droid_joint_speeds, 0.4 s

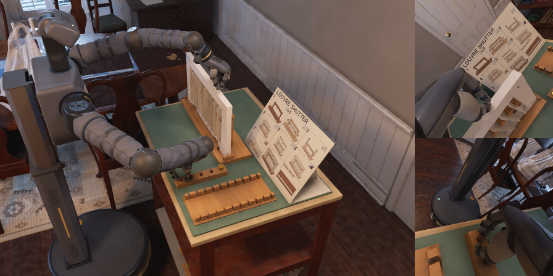R joints 85 66 -108 97 122 -78 -112, 389 -316 49, 0 0 -100, -68 73 0, 23, tips 15 28 124, 23 65 126, 6 66 125, -10 40 66, -21 39 59. L joints 106 -12 -85 47 78 -72 38, 630 -173 341, 0 0 -100, -91 41 0, 0, tips 14 -37 124, 19 -48 125, 6 -44 68, -10 -41 61, -21 -40 55. Torso joints 731. Base. Camera 47 -1435 1191, 30 72 -63, 92 -39 -1

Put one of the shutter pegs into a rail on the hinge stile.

[0.00, 0.00, 0.00, 0.00, 0.00, 0.00, 0.00, 0.89, 0.000, 0.018, 0.000, 0.000, -0.020, 0.000, 0.000, -0.018, 0.000, 0.000, 0.000, 0.000, 0.000, 0.000, 0.000, 0.00, 0.00, 0.00, 0.00, 0.00, 0.00, 0.00, 1.00, 0.000, 0.000, 0.000, 0.000, 0.000, 0.000, 0.000, 0.000, 0.000, 0.000, 0.000, 0.000, 0.000, 0.000, 0.000, 0.000, 0.000, 0.000, 0.000]
